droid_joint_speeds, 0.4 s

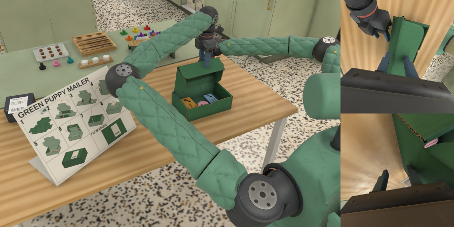R joints 102 33 -106 85 -38 63 -46, 848 -22 58, -22 65 -73, -95 2 31, 49. L joints 110 25 -91 92 108 -96 -23, 773 -14 223, 0 0 -100, -100 2 0, 37. Torso joints 449. Base. Camera -270 667 910, 70 -34 -62, -44 -90 0

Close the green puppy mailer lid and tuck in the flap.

[0.00, 0.00, 0.00, 0.00, 0.00, 0.00, 0.00, 0.55, 0.03, 0.08, -0.02, 0.27, -0.20, 0.15, 0.21, 0.67, 0.000, 0.000, 0.000, 0.000]
